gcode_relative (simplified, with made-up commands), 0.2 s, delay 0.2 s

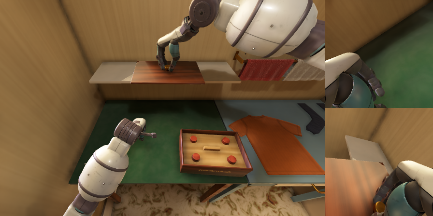R 719 -25 409, 2 2 -100, 66 75 2, 18, tips 21 39 153, 31 77 155, 6 76 154. L 580 117 50, 1 0 -100, -100 -5 -1, 17, tips 21 -39 153, 30 -76 154, 6 -77 154. Base. Head 0 46. Camera 188 0 682, 70 0 -72, 0 -100 0

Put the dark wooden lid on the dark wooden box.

T1 G91 G1 X-17.9 Y-24.5 Z-1.6 A-0.2 B0.1 C-0.3 S2.7
T2 G91 G1 X0.0 Y0.0 Z0.0 A0.0 B0.0 C0.0 S17.1
